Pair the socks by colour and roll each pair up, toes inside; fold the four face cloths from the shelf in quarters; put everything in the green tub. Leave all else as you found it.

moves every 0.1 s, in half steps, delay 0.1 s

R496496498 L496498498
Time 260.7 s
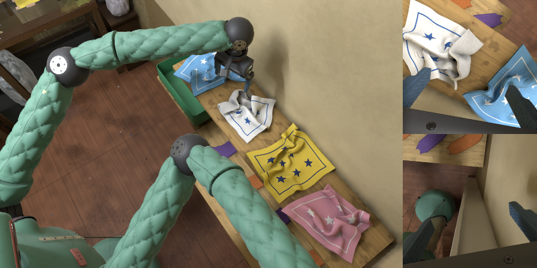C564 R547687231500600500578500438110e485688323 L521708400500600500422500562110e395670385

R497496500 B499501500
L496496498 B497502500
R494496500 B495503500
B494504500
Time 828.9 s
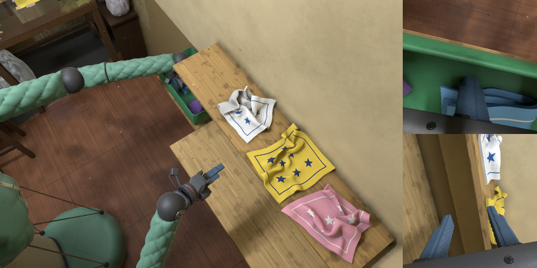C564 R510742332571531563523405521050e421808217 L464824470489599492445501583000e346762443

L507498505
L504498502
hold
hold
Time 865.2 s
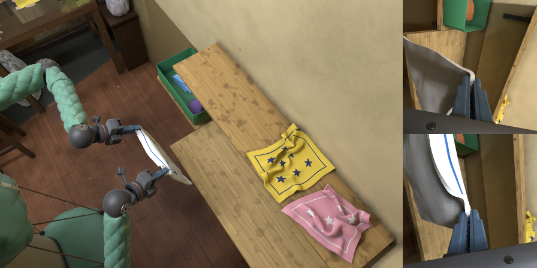C564 R462756336561546564532411533003e405816213 L433758380580547537542412520003e317764457

R503556503497500503500 L501562502500502503500
R504560505 L505564503500502503500e478516496
R508564506498500501500 L508568506e479518494
R511570506498500501500 L512574511498500501500e481518493
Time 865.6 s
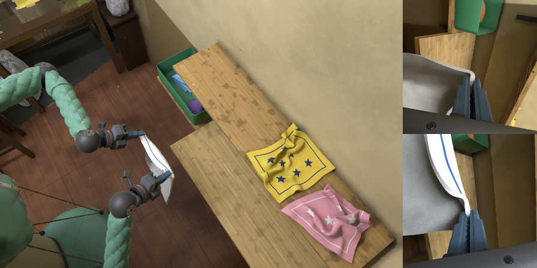C564 R463769337560548564533412535003e398818208 L434772381580548536544413520003e312769456

R515568508 L513576509498500501500
R515566511498500501500 L515570511498500501500
R516566513e480508501 L518568511500500503500
R519560513498500501500e485508507 L519560513
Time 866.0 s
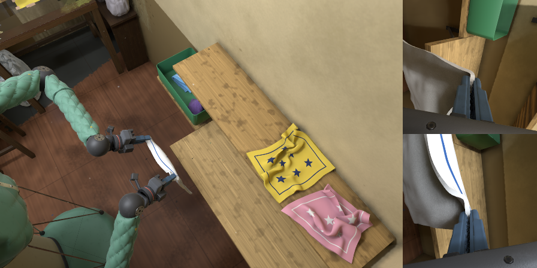C564 R467784339560549563534413536003e392819204 L438788383579549536545413521003e308773454

R520552514e492506509 L520552514498500501500
R522540513e502502511 L519540516
R523532514 L520530514
R524520516 L522518513
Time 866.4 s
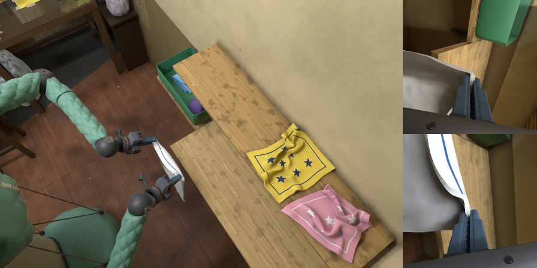C564 R472796343560550563534413536003e389821205 L443799387579550536546414521003e307776452

R526514517 L524510516
R530512519 L527506519
R534510524 L528504521
R535506525e527498537 L528504521
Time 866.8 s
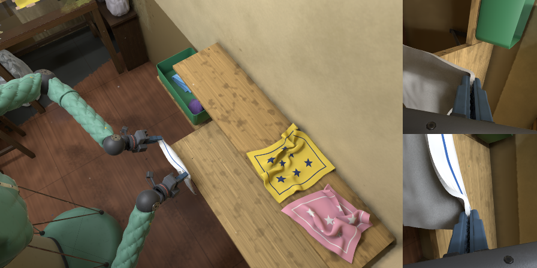C564 R478799346560550563534413536003e392820208 L448801390579551536546414521003e308776452

R538506525e527498537 L531502521
R537504524e529496536 L531500521
R535500522e532496534 L531498521
R532498522e530494532 L528498521
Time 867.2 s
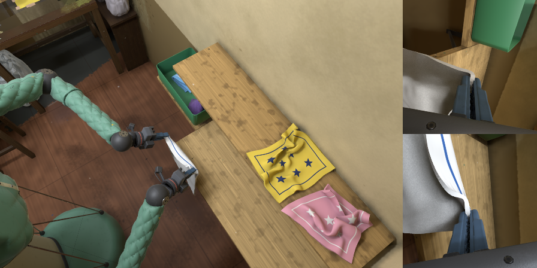C564 R486801352559550563534413536003e397820214 L455802395579550536546414521003e311775451

R532496522e530494532 L530496519
R534494524e530492535 L532494522
R535494522e530492535 L532494522
R535494522 L535494525
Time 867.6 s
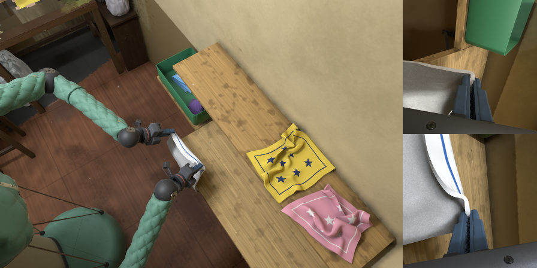C564 R493800357559550563534413536003e402819220 L462802400579550536546414521003e315774451

R534494524 L535494522
R534492524 L535494522e528488499
R534492524 L534492524e528486499
R532494522 L534492524e527488498
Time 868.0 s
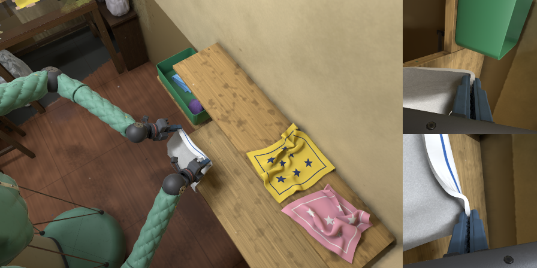C564 R502800363559550563534413536003e409817227 L471801405579550536546414521003e320771452

R530494519 L530494522
R527494516 L527494519
R524492516 L526492517
R520494514 L522492513
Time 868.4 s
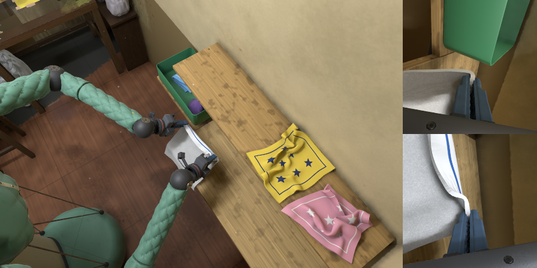C564 R509799367559550563534413536003e414815231 L478801410579550536546414521003e324769451

R516492510 L516494510
R511494506 L509496508
R505496503 L505496506
hold
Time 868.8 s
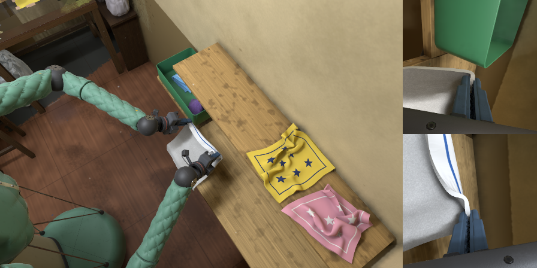C564 R512799369559550563534413536003e416814233 L480801412579550536546414521003e325769451

R498496501
hold
hold
hold
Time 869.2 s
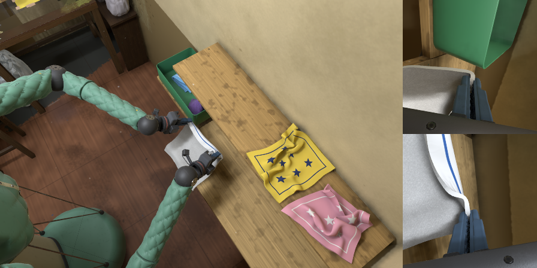C564 R512798369560550563534413536003e416814234 L481800412579550536546414521003e326768451

hold
L499498498
hold
hold
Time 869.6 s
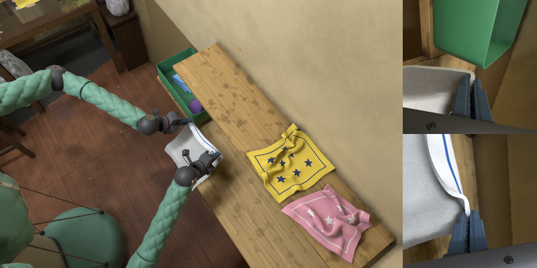C564 R512798369560550563534413536003e416814234 L481801412579550536546414521003e326769451

hold
hold
L499496498
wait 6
L497496500
R496496501 L497496503
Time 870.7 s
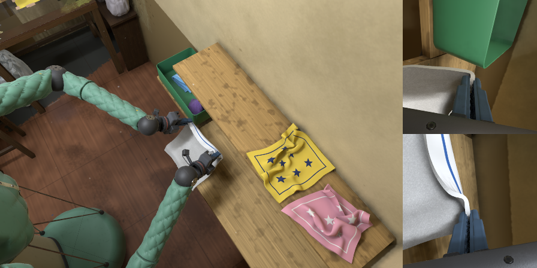C564 R512798369560550563534413536003e416814234 L481800412579550536546414521003e326769451

R495496504 L495496504
R494496505e500502518 L495494507
R494496505e499502520 L494492508
R492496507 L495492510
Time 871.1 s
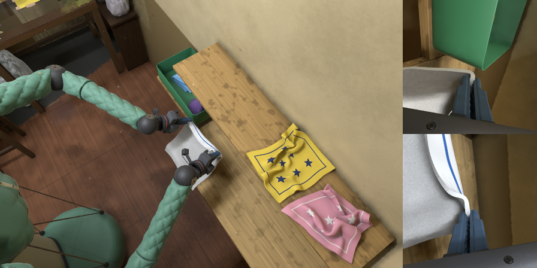C564 R511798370559550563534413536003e415814235 L480800413579550536546414521003e325768452

R492496507 L495492510
R492496507 L494494508
R494496505 L495492507
R494496505 L497492505
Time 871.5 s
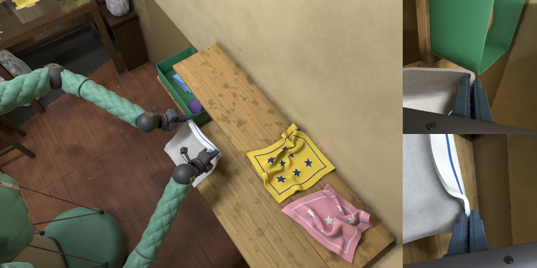C564 R510798372560550563534413536003e415815236 L479799415579550536546414521003e323767453

L497494505
R496496501 L497496503
R496496501
hold
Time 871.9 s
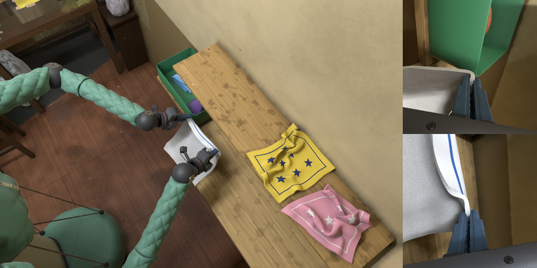C564 R509798372560550563534413536003e414815237 L479799416579550536546414521003e323767453

hold
R499498498
hold
hold
hold
R499498498
hold
hold
R499496498
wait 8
R496488495 L495488497
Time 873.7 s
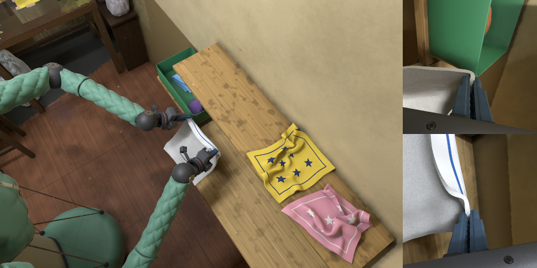C564 R509798373560550563534413536003e414815237 L479799416579550536546414521003e323767453

R492476494 L492476494
R487458488 L487458488
R481446482 L483444483e508480509
R476434476 L477436480e508474512
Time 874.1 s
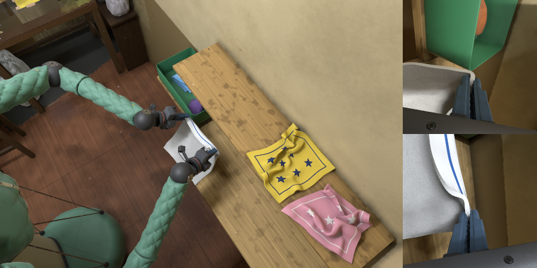C564 R507792371560550563534413536003e415814236 L477793414579550536546414521003e323766454

R472430474498500501500 L475430477
R471426472e514490498 L472426474
R467428471e511492498 L470428471
R467440471e510494494 L468438472
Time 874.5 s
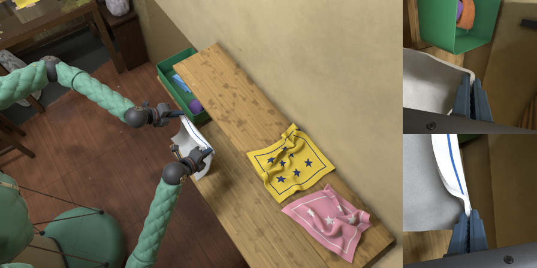C564 R501776365559550563535414537003e418812233 L471777409579550536546414521003e323759458

R465446469e508496491 L467444471
R461456467 L463454469
R455462463 L456460464
R448468461 L449466459
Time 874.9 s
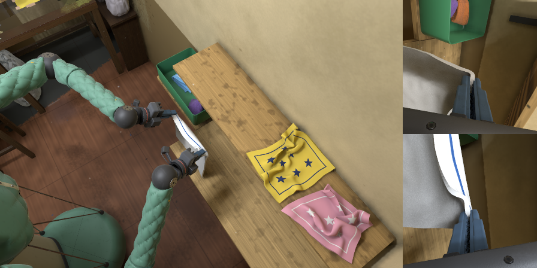C564 R493767358559550563535414537003e418812229 L464767402579550536546414521003e322757459

R442468457e489504475 L444466456
R444472456e483506475 L442468455
R445476458e483506475 L445472458
R452482465e486506478 L450480464
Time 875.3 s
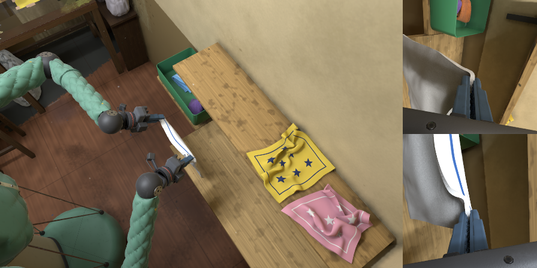C564 R483762350559550563535414536003e416812224 L453761394579550535546414521003e321757460

R458490470e486506481 L458490470
R466500476 L466500476
R472514482 L473512481
R477526486 L477526486
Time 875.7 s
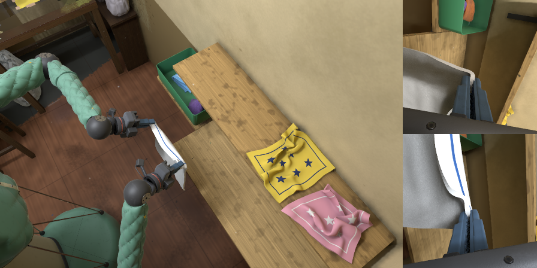C564 R474761344559550563535414536003e412814218 L445760388579550536546414521003e319758460

R480536489 L478536487
R484540490 L484540490
R489544494 L489542494e488516495
R496546498 L496546498e488516495
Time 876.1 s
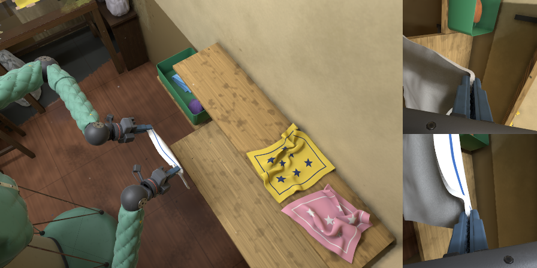C564 R471769342559550563535414536003e405816212 L442768386579550536546414521003e316762458

R500550500 L500552500e488518495
R503554503 L503554503
R504560505e468512491 L504560505
R505562503e468510493 L505562503
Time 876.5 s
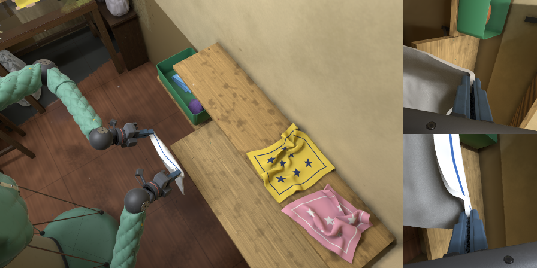C564 R471781342559550563535414537003e399818208 L442780386579550536546414521003e313766457

R505558503e474508494 L507560505
R507556505e480508496 L505556503
R507548505e485506497 L505548503
R504534502e490504501 L503534503
